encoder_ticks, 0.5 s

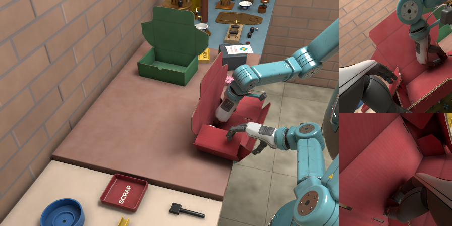R joints 36 6 -49 88 8 -86 -27, 482 -78 13, 18 -58 -79, 43 77 -47, 3, tips 18 31 126, 20 46 121, 5 52 123. L joints 40 48 -92 133 146 75 -85, 382 114 83, 44 -17 -88, -88 11 -46, 77, tips 15 -1 124, 21 -92 126, 4 -93 126. Torso joints 305. Base. Camera 327 898 849, 28 -72 -64, -95 -32 -5
2457,2121,1493,3051,2137,1064,1742,3,18,31,126,20,46,121,5,52,123,2507,2597,997,3557,3710,2897,1086,77,15,-1,124,21,-92,126,4,-93,126,305,0,0,2048

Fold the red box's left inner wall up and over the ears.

2454,2120,1489,3024,2144,1074,1737,0,16,51,119,20,48,121,4,54,123,2525,2573,1012,3529,3740,2900,1069,77,15,-1,124,21,-92,126,4,-93,126,304,0,0,2048
